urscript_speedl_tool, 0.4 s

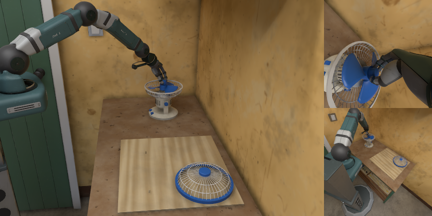R 10 575 1561, 43 89 -13, 28 1 96, 26, tips 15 26 124, 24 67 125, 6 67 125. Base. Camera 777, 0 43 90, 100 -1 0

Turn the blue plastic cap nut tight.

speedl(in_tool([-0.004, -0.003, 0.002, 0.03, 1.24, 1.77]), a=5)
rq_move(234)
set_thumb([0.002, 0.020, -0.004])
set_index([-0.001, -0.010, -0.003])
set_middle([0.000, -0.011, -0.006])
set_base([0.000, 0.000, 0.000])
